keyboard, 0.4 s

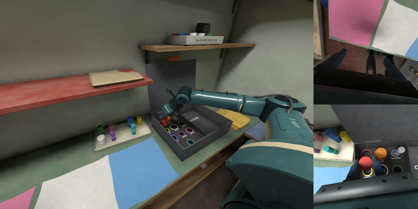R 43 380 533, -36 82 44, 77 0 64, 36. L -390 288 15, 0 100 0, 84 0 55, 110. Base. Head -33 30. Camera 498, 0 50 87, 100 0 0

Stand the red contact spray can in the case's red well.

R> a4 f8 w5 q1 x5
